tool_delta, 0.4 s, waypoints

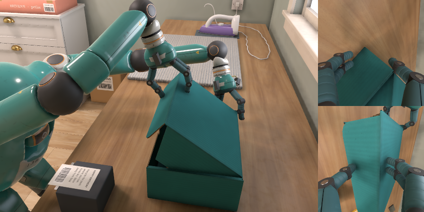R 43 392 727, 37 93 -6, 91 -37 -16, 64, tips 0 -41 146, 12 40 147, -12 40 147. L 249 544 808, 20 83 -51, 51 -54 -67, 76, tips 0 47 146, 12 -46 147, -12 -46 146. Base. Camera 1382, 0 53 85, 100 0 0

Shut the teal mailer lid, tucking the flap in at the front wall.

R499496516495500500485t500503500i500499500m500498499 L500500500500500500501t500500500i500500499m500500500 B500500500
